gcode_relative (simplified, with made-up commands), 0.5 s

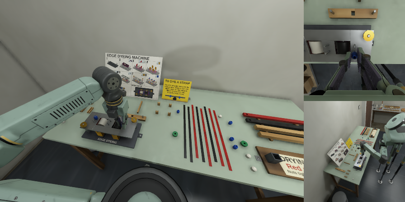R 549 85 118, 0 0 -100, -34 -94 0, 16. Base. Camera 237 -12 551, 71 -11 -70, -15 -99 0

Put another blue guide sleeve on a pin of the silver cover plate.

G91 G1 X0.2 Y0.2 Z-17.5 A0.0 B0.0 C0.0 S0.0
